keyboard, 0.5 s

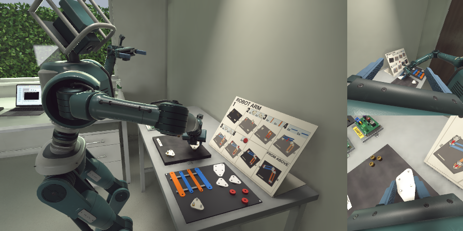R 120 484 882, 14 76 63, 98 -1 -20, 46. L -206 69 1131, 80 7 -60, -60 12 -79, 110. Base. Camera 523, 1 36 93, 100 -2 0

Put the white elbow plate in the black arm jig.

R> d1 z15
